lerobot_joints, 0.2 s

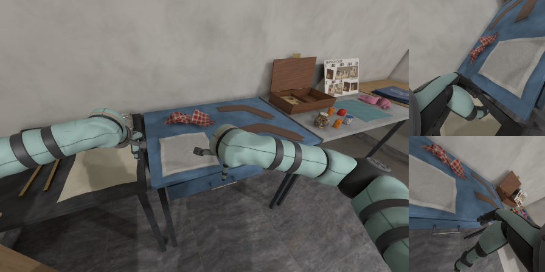R joints 79 47 -56 115 104 -146 159, 525 -130 915, 0 0 -100, 86 -51 0, 81, tips 13 -10 103, 18 89 104, 3 90 105. L joints 87 61 -67 102 82 -83 86, 605 167 917, 0 0 -100, -100 7 0, 28, tips 12 -19 104, 17 -59 105, 4 -60 105. Torso joints 174. Base. Head -6 26. Camera 197 -5 1303, 78 -10 -61, -10 -99 3
{"right_j1.pos": 79.1, "right_j2.pos": 46.9, "right_j3.pos": -55.7, "right_j4.pos": 114.7, "right_j5.pos": 104.2, "right_j6.pos": -146.1, "right_j7.pos": 159.3, "right_grip.pos": 100, "right_thumb_x.pos": 12.7, "right_thumb_y.pos": -10.4, "right_thumb_z.pos": 103.3, "right_index_x.pos": 17.8, "right_index_y.pos": 89.0, "right_index_z.pos": 104.3, "right_middle_x.pos": 3.4, "right_middle_y.pos": 89.7, "right_middle_z.pos": 105.3, "left_j1.pos": 86.7, "left_j2.pos": 60.9, "left_j3.pos": -67.2, "left_j4.pos": 101.9, "left_j5.pos": 82.0, "left_j6.pos": -82.8, "left_j7.pos": 85.6, "left_grip.pos": 34, "left_thumb_x.pos": 12.4, "left_thumb_y.pos": -19.2, "left_thumb_z.pos": 104.2, "left_index_x.pos": 17.4, "left_index_y.pos": -59.0, "left_index_z.pos": 105.2, "left_middle_x.pos": 3.7, "left_middle_y.pos": -60.1, "left_middle_z.pos": 105.0, "t1.pos": 174.3, "forward.pos": 0.0, "left.pos": 0.0, "turn_left.pos": 0.0, "pan.pos": -6.0, "tilt.pos": 25.6}

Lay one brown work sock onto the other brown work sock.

{"right_j1.pos": 78.6, "right_j2.pos": 46.7, "right_j3.pos": -55.2, "right_j4.pos": 114.3, "right_j5.pos": 103.6, "right_j6.pos": -145.9, "right_j7.pos": 158.4, "right_grip.pos": 100, "right_thumb_x.pos": 12.6, "right_thumb_y.pos": -10.3, "right_thumb_z.pos": 103.3, "right_index_x.pos": 17.8, "right_index_y.pos": 89.0, "right_index_z.pos": 104.3, "right_middle_x.pos": 3.4, "right_middle_y.pos": 89.6, "right_middle_z.pos": 105.3, "left_j1.pos": 86.7, "left_j2.pos": 60.5, "left_j3.pos": -67.2, "left_j4.pos": 101.3, "left_j5.pos": 82.0, "left_j6.pos": -82.5, "left_j7.pos": 85.0, "left_grip.pos": 35, "left_thumb_x.pos": 12.0, "left_thumb_y.pos": -19.1, "left_thumb_z.pos": 104.3, "left_index_x.pos": 17.4, "left_index_y.pos": -59.2, "left_index_z.pos": 105.3, "left_middle_x.pos": 3.2, "left_middle_y.pos": -59.8, "left_middle_z.pos": 105.1, "t1.pos": 174.2, "forward.pos": 20.0, "left.pos": -12.8, "turn_left.pos": -0.2, "pan.pos": -6.0, "tilt.pos": 25.6}
